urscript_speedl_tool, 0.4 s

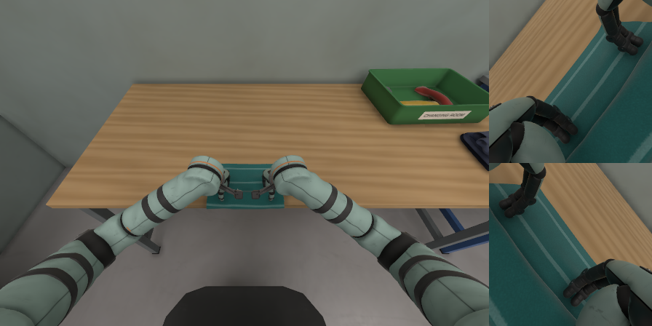R 77 519 296, 2 99 -14, -15 14 98, 40, tips 13 13 104, 18 66 105, 4 65 105. L -66 519 295, -2 99 -13, -13 -14 -98, 41, tips 13 -13 105, 18 -66 105, 3 -66 105. Base. Head 0 43. Camera 541, 0 78 62, 100 0 0

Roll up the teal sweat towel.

speedl(in_tool([0.000, 0.000, 0.000, 0.00, 0.00, 0.00]), a=5) # right
rq_move(127) # right
set_thumb([0.000, 0.000, 0.000]) # right
set_index([0.000, 0.000, 0.000]) # right
set_middle([0.000, 0.000, 0.000]) # right
speedl(in_tool([-0.001, -0.005, -0.021, 0.04, -0.01, 0.00]), a=5) # left
rq_move(106) # left
set_thumb([0.000, 0.010, 0.000]) # left
set_index([0.002, -0.008, 0.000]) # left
set_middle([0.000, -0.009, 0.001]) # left
set_base([0.000, 0.000, 0.000])
set_head([0.00, 0.00])
